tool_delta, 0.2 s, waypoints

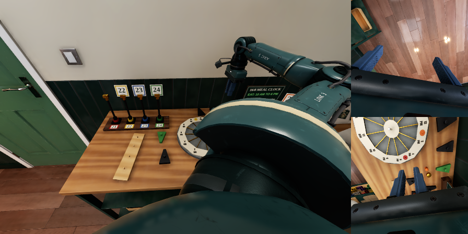R 275 296 552, -1 100 0, -5 0 100, 19. L -473 285 -277, -1 100 0, -50 0 -86, 110. Base. Head -53 40. Camera 571, 0 64 77, 100 0 0

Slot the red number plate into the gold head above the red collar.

R443484506500500500500 B500500500
